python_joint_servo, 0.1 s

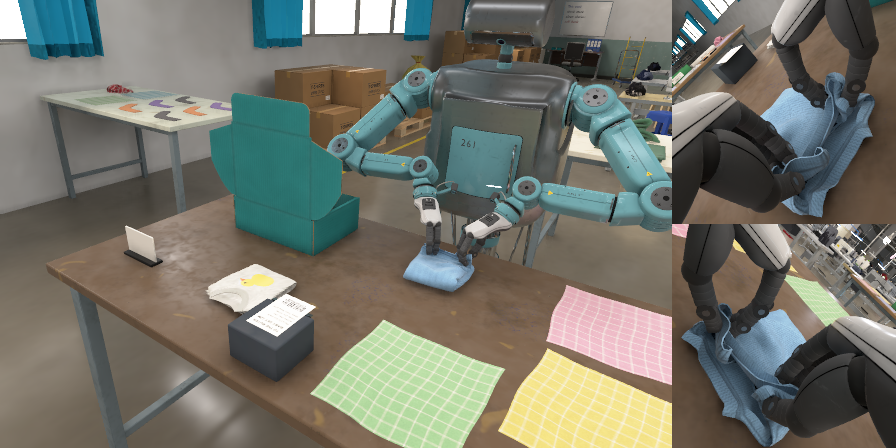R joints 48 36 -84 129 4 -69 69, 371 -26 837, 10 17 -98, 88 44 16, 3, tips 16 40 123, 21 58 125, 4 58 125. L joints 50 45 -87 133 4 -64 72, 367 67 836, 10 -17 -98, -88 44 -17, 1, tips 16 -41 123, 21 -56 125, 5 -57 125. Torso joints 302. Base. Camera 1418 345 1395, -76 -50 -42, -56 83 3
right.servo_j([0.839, 0.633, -1.467, 2.251, 0.077, -1.210, 1.203])
right.gripper.move(0.003)
right.move_thumb(0.016, 0.040, 0.123)
right.move_index(0.021, 0.058, 0.125)
right.move_middle(0.004, 0.058, 0.125)
left.servo_j([0.868, 0.791, -1.512, 2.316, 0.064, -1.119, 1.249])
left.gripper.move(0.001)
left.move_thumb(0.016, -0.041, 0.123)
left.move_index(0.021, -0.056, 0.125)
left.move_middle(0.005, -0.057, 0.125)
torso.move(0.302)
base.move(0.000, 0.000, 0.000)

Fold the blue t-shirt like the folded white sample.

right.servo_j([0.842, 0.636, -1.472, 2.249, 0.083, -1.208, 1.189])
right.gripper.move(0.011)
right.move_thumb(0.015, 0.033, 0.124)
right.move_index(0.021, 0.062, 0.125)
right.move_middle(0.004, 0.063, 0.125)
left.servo_j([0.868, 0.786, -1.516, 2.314, 0.063, -1.130, 1.243])
left.gripper.move(0.009)
left.move_thumb(0.015, -0.033, 0.124)
left.move_index(0.021, -0.062, 0.125)
left.move_middle(0.004, -0.063, 0.125)
